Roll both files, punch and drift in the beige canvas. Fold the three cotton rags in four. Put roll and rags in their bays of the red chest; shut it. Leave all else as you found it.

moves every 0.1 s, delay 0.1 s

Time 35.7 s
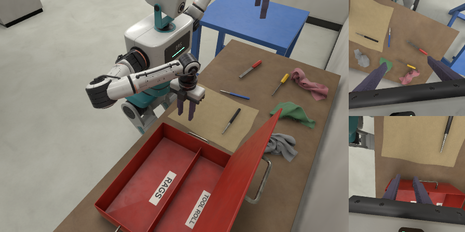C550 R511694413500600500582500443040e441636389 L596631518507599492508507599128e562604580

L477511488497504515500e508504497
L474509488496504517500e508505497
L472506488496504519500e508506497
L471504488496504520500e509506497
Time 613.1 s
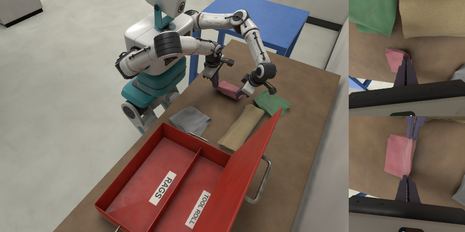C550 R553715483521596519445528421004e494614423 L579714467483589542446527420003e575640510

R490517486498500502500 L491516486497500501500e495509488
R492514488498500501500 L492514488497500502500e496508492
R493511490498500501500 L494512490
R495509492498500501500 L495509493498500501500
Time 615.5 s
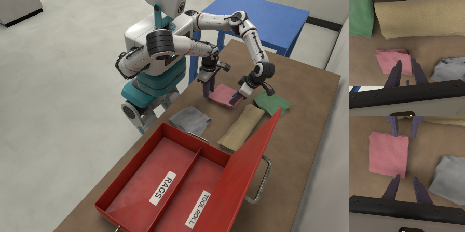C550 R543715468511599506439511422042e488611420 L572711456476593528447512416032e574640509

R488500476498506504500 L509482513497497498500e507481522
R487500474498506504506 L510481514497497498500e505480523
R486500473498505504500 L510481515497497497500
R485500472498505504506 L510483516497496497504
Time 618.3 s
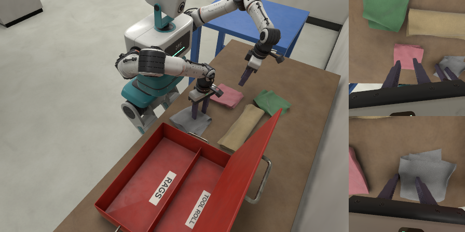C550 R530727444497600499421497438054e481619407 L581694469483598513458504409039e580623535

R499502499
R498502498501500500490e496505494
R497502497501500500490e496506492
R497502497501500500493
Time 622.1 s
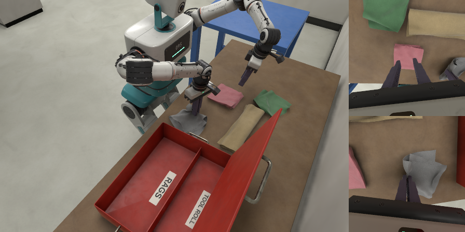C550 R526721440497600499421497438004e473623400 L581694469483598513458504409039e580623535

R504511504500500499512
hold
hold
R500500500
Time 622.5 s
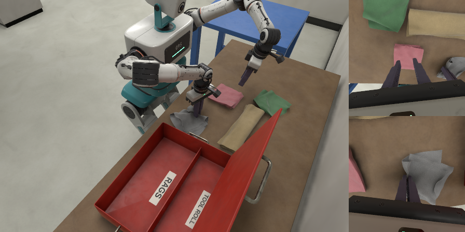C550 R528725442498600499422498438004e476625400 L581694469483598513458504409039e580623535

hold
hold
R501500500500500500514
R503500502
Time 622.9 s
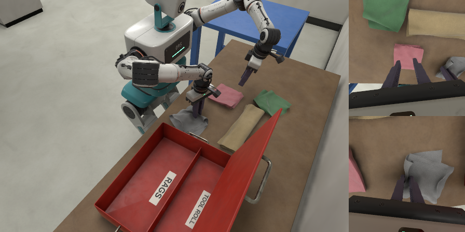C550 R528725442498600499421498438016e476625400 L581694469483598513458504409039e580623535

R506500505500500500514
R507500506
R506500505
R506500505
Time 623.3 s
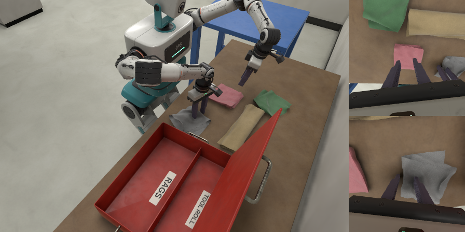C550 R530725443498600499421498438044e479625401 L581694469483598513458504409039e580623535

R506499505e507497506
R505493505500498500500
R505487506500497500500
R505482508501496500500
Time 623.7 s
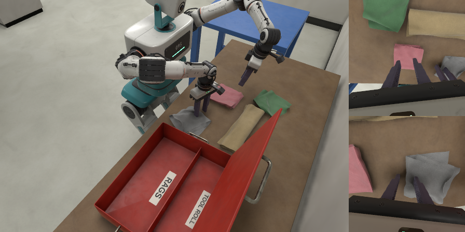C550 R532724446498600499422498437044e481624404 L581694469483598513458504409039e580623535

R505479508501495499500
R505479509500495499500
R505480509500496500500
R504482507501496500500
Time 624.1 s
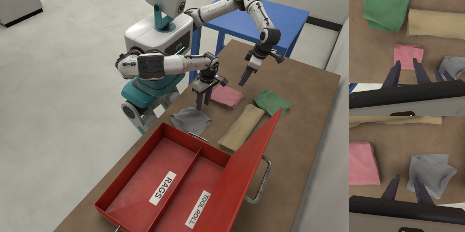C550 R534716449499600499426499433044e481621405 L581694469483598513458504409039e580623535

R503486505501496500500
R502493503500497500500
hold
hold
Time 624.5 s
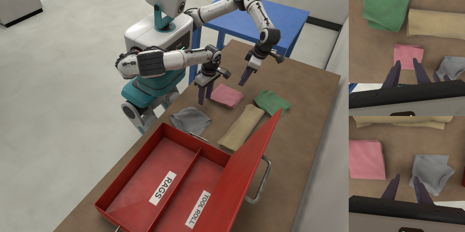C550 R536709452499600500431499428044e481620406 L581694469483598513458504409039e580623535

hold
R504501507500499499503e504496506 L498507497500502500505
R508502515499497498505 L496514493499504500508
R510503520499496498500 L494519492499505500500
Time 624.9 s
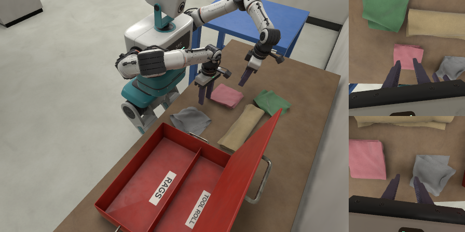C550 R537710453500600500431500428044e482619407 L581695469483598513457504410039e580624534

R511503522500496498508 L493521491499506500511
R512503522500496497500 L492522489499506500500e499507489
R512504521499497497500 L492523489499505499504e499506489
R510507519499498498500 L492524489499505499500e500509489
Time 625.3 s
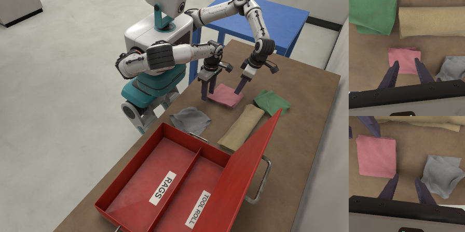C550 R542711462503600499436501423052e489618413 L578704465484598513450503414050e581627530

R509510518 L492524489498505500503e500510489
R509513516 L493522490499505500500
R509515515 L493520492499505500503
R507514513 L495516492498505500500
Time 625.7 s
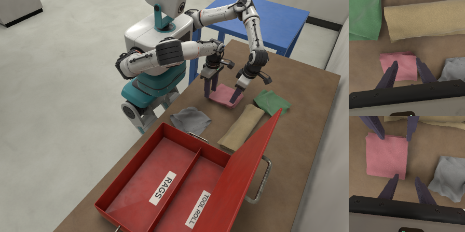C550 R546715470505600498437501422052e496619420 L575714460486598513443503418057e581632525

R505511510 L496513494499505500500
R503506505 L498507497
R501502501 L499502499
hold
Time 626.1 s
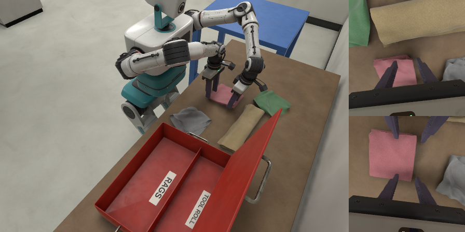C550 R548720475505600498437501422052e501622423 L573720458486598513438502422060e581635522

hold
R499503499e499498501 L499503498499500500496
R497506499500500500497e500499500 L497506496499500500492
R496508499e501501499 L496508495
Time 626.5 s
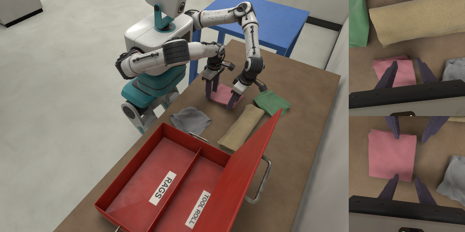C550 R548721474505600498437502422052e501622423 L572721457486598512438501422059e581635522

R495509498e501502498 L496509494500500500497
R496509498e501502499 L497510495
R498509498e501502499 L498509497
R499508500e502503500 L499507498
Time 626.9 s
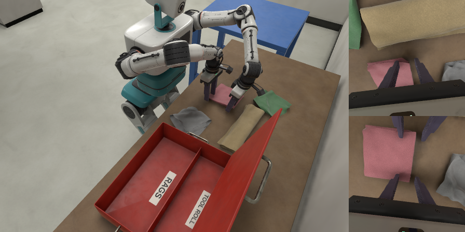C550 R546724474505600498437501422049e502622423 L571724455486598512438501422048e580637519

R499507500e502503501 L499506499
Re501501500 L500505500
R500502500
hold
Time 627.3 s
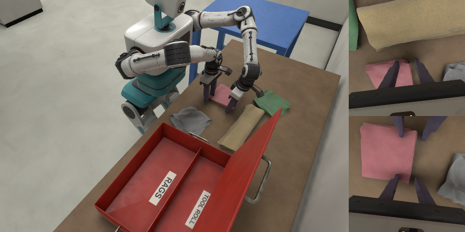C550 R546727474505600498437502422049e502623423 L571727455487598512438501422048e580639518

hold
R500502500500500501493 L500502500500500500494
hold
hold
R500502500500500500500
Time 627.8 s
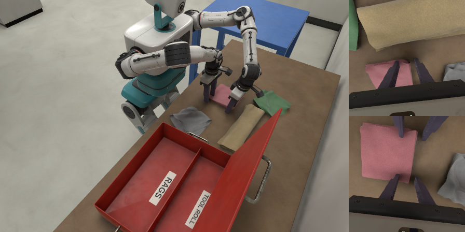C550 R546727474505600498437502422049e502623423 L571727455487598512438502421049e580638518

hold
hold
R499502499500500501492 L500502500500500501491
R500501500 L500502501
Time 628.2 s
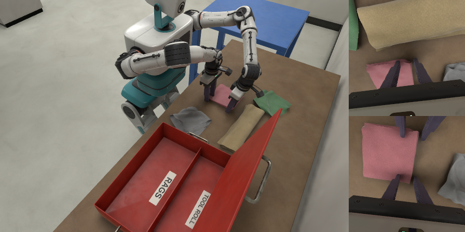C550 R546727474505600499437502422034e502623423 L571727455487598512438502421034e580638518

R501502501499500501492 L501502502500500500490
R502502503 L502502503500500500490
R502501503500500500492 L503502504500500500495
R503502504 L503502504
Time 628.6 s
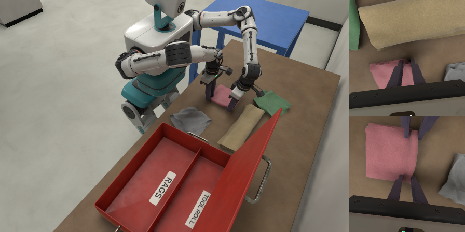C550 R547727475505600498437502422019e503624424 L571727455487598512438502421019e581638519

R503502504500500500493 L503502504500500500492
R503501504 L503502505
R503501503500500501494 L503502504500500501494
R503501503500500501494 L503502504500500501494e501498503
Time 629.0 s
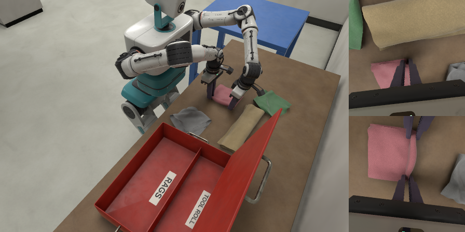C550 R548727476505600498437502422012e504624425 L572727457487598512438502421013e582638520

R503501504 L504502504500500500495
R503501505 L504502505500500500495
R504501506 L505501505500500500495
L504501504500500500495
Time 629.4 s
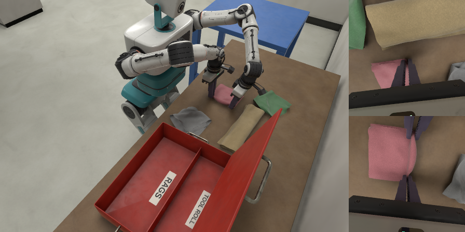C550 R549727478504600498437501422004e505624426 L574727459486598512438501421008e582637522

R501500502 L502501502
hold
R501499501 L501499501
R501493501 L501493501
R501487502 L501487501
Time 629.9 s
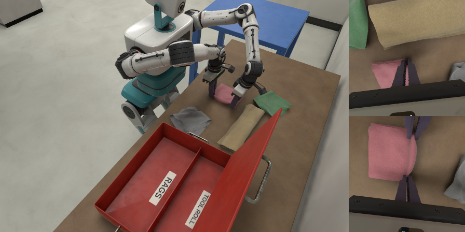C550 R550727478504600498437501422004e506625427 L574726459486598512438501421008e583637523

R501483502 L501483502
R502481502e494491502 L502481503
R502480502 L502480502e496489504
R501481502 L502481502
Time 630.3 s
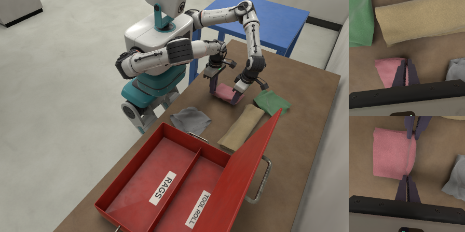C550 R550720479505600498437502422004e504622427 L575719460486598512438501421008e582634525

R501484501 L501484501
R501488501 L501487501
R501493501 L501493501
hold
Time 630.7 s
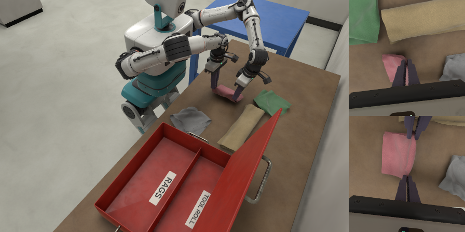C550 R551712480504600498437502422004e502620427 L575712461486598512438501421008e581631526

R500500500
hold
R500498500 L500498500
R501488501500499500500 L501487502500499500500
